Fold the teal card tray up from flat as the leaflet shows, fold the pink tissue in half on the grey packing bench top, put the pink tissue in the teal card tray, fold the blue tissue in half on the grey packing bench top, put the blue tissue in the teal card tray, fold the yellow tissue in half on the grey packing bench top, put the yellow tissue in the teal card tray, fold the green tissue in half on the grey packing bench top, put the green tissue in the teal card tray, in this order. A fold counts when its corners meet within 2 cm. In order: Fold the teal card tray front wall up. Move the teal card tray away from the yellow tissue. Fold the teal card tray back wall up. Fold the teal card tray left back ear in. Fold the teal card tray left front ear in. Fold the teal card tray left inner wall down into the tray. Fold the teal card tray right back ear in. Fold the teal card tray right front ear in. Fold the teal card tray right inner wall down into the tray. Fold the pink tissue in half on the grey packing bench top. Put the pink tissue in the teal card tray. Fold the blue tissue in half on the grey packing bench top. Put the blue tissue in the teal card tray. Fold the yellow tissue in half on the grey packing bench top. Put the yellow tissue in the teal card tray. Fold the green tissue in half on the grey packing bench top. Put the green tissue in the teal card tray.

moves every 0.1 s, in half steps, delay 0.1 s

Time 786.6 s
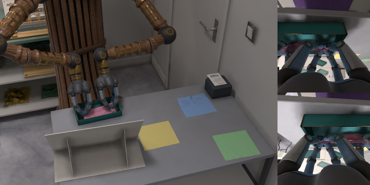C540 R421825595516587454587465464004t500489677i512499677m498512677r487501677e334710581 L456825607515587454547535581005t500513677i513502676m499489676r487499676e536760690

R503494501526500509500t500479501i524501502m501524502r476500502 L502494499526500509500t500522502i523499503m500476503r477500503
R504492502527500511500t500486500r483500502 L498494501526500509500m500483502
R499490503527500511500t500491500 L499492503526500509500t500509501
R499488506527500508500t500493501 L501488504526500509500t500506501
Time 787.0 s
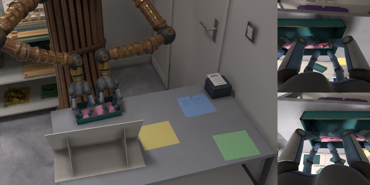C540 R421825595511594468588476459044t500469678i532500678m500532678r467500678e336699579 L456824607511594468546524586045t500532678i533500678m500467678r467500678e534758686

R500480507525500507500 L499480506523500509500t500502501
R502470506519498506500t500501500 L497470507519500506500t500499500e497480478
R502456503515498504500e507444500 L501458504515500504500e500476476
R498446501512500504500e502440503 L501446502511500505500e502476479
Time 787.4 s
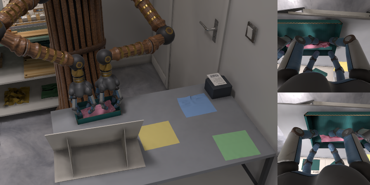C540 R421821596504599487589490456057t500461679i537500678m500537679r463500679e338690579 L455820608505599487544510589057t500539679i537500679m500463679r463500679e533755682

R493438497e496442508 L507438503t500499500
R489440495 L514440503
R492462498 L509462503
L504488502502500499500
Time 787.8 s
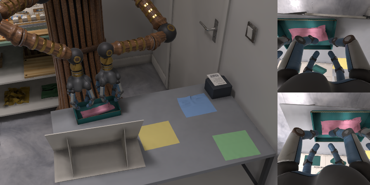C540 R420808595503600492589494456055t500463679i537500678m500537679r463500679e336677581 L456808608502600492544507589055t500537679i537500679m500463679r463500679e535750679

hold
hold
R501498502
hold
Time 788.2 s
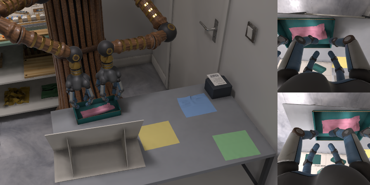C540 R419807595503600492589494456055t500463679i537500678m500537679r463500679e335676581 L457807608503600492544506589055t500537679i537500679m500463679r463500679e535750679

R502496503 L501498504
L502498503
L502498503
hold
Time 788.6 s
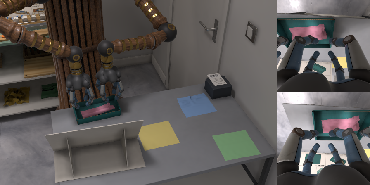C540 R419807595503600492589494456055t500463679i537500678m500537679r463500679e336675581 L457807608503600492544506589055t500537679i537500679m500463679r463500679e535750679

hold
L546490517496520491500
L594482530492538481500e569458540
L615486537490544478500e585448556
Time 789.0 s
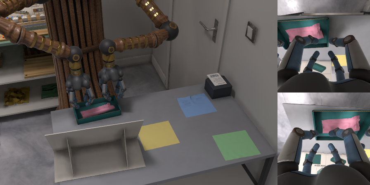C540 R419807595503600492589494456055t500463679i537500678m500537679r463500679e336675581 L464805610507599490553505584055t500537679i537500679m500463679r463500679e538748680

L618496538490542475500e580450564
L618504538490542475500e576448572
L616506534493542476500
L616508534493542476500
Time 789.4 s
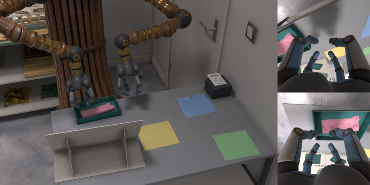C540 R419807595503600492589494456055t500463679i537500678m500537679r463500679e336675581 L487805617518596479576500565055t500537679i537500679m500463679r463500679e556737695

L616510534491542477500
L619512535491544477500e559436600
L619512535490544475500e552430600
L618514533489542476500e541436603
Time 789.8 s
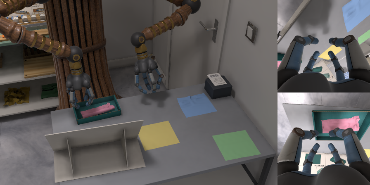C540 R419807595503600492589494456055t500463679i537500678m500537679r463500679e335675581 L516807624526589464593486533055t500537679i537500679m500463679r463500679e571724716

L616516532490542478500e532440604
L617516529491542477500e526442601
L619518528491542477500e517448595
L619522525490542478500e509454584
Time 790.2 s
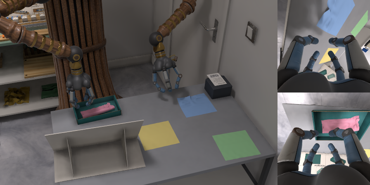C540 R419807595503600492589494456055t500463679i537500678m500537679r463500679e335675581 L539811629527582450596473507055t500537679i537500679m500463679r463500679e579710738

L618524521490544478500e504462577
L618530513489544476500e500482563
L608532506488540479500
L564522502494524487500
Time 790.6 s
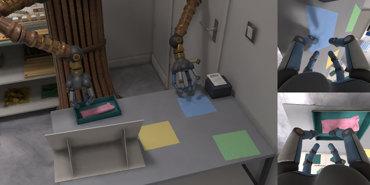C540 R420807595503600492589494456055t500463679i537500678m500537679r463500679e336675581 L565816632522574436587455479055t500537679i537500679m500463679r463500679e580702755

L522506500
hold
hold
hold
